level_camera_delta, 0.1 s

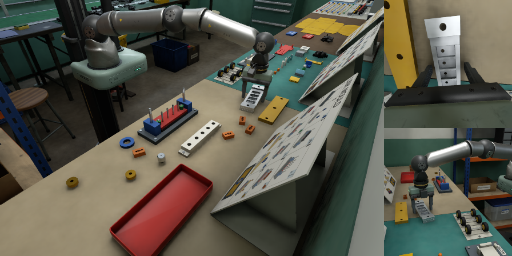R 260 498 833, 0 100 0, -89 0 46, 74. Camera 516, 0 63 78, 100 0 0

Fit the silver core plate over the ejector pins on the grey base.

R500503500
